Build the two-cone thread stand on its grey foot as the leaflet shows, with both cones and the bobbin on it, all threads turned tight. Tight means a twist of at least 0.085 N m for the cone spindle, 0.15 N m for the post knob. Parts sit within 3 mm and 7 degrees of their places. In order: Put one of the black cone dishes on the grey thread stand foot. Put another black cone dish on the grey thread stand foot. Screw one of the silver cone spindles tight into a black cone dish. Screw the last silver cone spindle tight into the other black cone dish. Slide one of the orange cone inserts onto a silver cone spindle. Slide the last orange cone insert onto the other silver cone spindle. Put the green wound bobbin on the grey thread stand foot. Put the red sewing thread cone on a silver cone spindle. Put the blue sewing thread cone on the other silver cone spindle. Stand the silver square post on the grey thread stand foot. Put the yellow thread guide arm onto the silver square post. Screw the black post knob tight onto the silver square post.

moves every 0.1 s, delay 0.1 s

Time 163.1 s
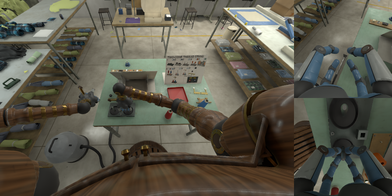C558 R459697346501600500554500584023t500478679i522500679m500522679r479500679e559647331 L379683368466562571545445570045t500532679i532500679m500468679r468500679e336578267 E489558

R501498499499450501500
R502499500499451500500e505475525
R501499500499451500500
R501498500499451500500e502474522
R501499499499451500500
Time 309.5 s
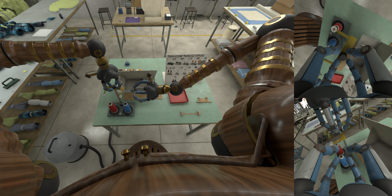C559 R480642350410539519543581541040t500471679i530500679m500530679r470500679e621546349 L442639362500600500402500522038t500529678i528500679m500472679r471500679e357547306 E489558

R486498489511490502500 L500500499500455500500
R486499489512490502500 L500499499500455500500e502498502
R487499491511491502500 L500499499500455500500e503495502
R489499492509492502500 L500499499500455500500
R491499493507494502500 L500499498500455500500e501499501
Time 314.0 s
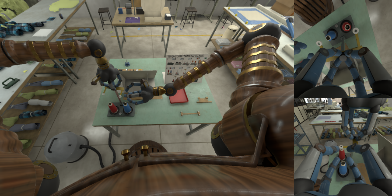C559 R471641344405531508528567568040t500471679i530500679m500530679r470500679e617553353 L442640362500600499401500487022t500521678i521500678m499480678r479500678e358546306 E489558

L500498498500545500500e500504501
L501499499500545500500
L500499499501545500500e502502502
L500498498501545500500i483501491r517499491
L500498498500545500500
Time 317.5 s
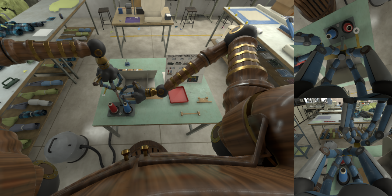C559 R459646345405531508527567568008t500486676i514498676m499514675r485502676e603558360 L443640361500600499417499444037t500528678i529500678m500471679r472500679e358545306 E489558

Ri494503496 L500499499500455500500e501498501
L500499499500455500500
L501499499500455500500e503496502
L501499499500455500500
L500499499500455500500e503496502
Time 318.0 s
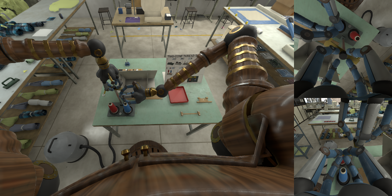C559 R459646345405531508527567568008t500486676i514498675m499514675r485502676e603558360 L443639362500600499482499402037t500528678i529500678m500471679r472500679e358543306 E489558

Ri494503497m502494497r508497496 L500500498500455500500
L500499498500455500500e502496501
L500499499500455500500
L501499499501456500500e503496502
L501499499501456500500
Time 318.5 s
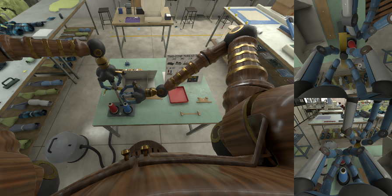C559 R459646345405531508527568568008t500486676i514498675m499514676r485502676e603558360 L443640361500600500571500430037t500528678i529500678m500471679r472500679e359540306 E489558

L500499499500455500500e502495501
L500500499500455500500t500497500i497500500m500503500r503500500
Ri494504497r508496496 L501499499500455500500t500492500i491500500m500509500r509500500e504494502
L501499498500457500500t500489500i489500500m500512500r512500500
L500499499500473500500t500496500i496500499m500503499r503500499
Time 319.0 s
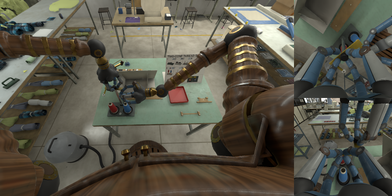C559 R459646345405531508528567568008t500486676i515499676m499514676r485501677e603558360 L443639361500600500600500509026t500523679i523500679m500478679r476498680e361536306 E489558

Rt500505497i493504496m503493496r509496494 L500499499500491500500t500497497i495500496m500505496r507502495
Rt500506496i491504495m503491495r511496493 Lt500492493i491499492m500511491r514504490
Rt500508496i489504494m503489494r513496492 Lt500490492i487499491m500513491r517504489
Rt500508495i488504493m502489493 L500498500501502500500t500490494i490500494m500510494r515504491
R501499498 L500498500501518500500m499509495e500502501
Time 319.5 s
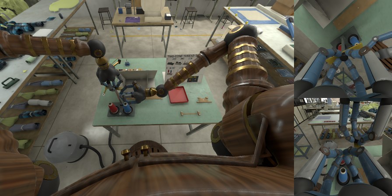C559 R459646345405531508528567568007t500486676i514499675m499513675r486501676e603558360 L443640361500600499599500517022t500523677i519500675m500481676r478498677e361536306 E489558

R501498498r513495492 L500498499500536500500
R500498498 L500498499500544500500e499508502
R500498498 L500498500500546500500
L500498499500546500500e500507502
L500498499500545500500t500489494m500508496
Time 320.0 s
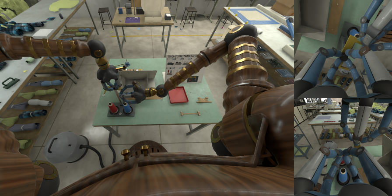C559 R459645345405531508528567568007t500487676i514499675m499513675r486501676e603557360 L443640361500600499580499440022t500523677i519500675m500481676r477499677e360539306 E489558

R501498498 L500498499501545500500e499507501
L500498499501545500500
L500498499500545500500i491501495m500507496r515504491e500507502
L500498500500545500500
L499498500500545500500e501505502
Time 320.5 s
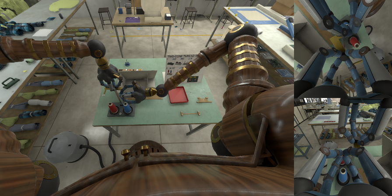C559 R459645345405531508528567568007t500487676i513499675m499513675r486502676e603557360 L443640361500600499513499401023t500523677i519500675m500481676r478499677e359542306 E489558

Ri490505494m504490494 L499498500500545500500
L499498500500545500500e499506501
L499498500501545500500i490502495m498506497r514504493
L499498500501545501500e502505503
L499498500500545501500
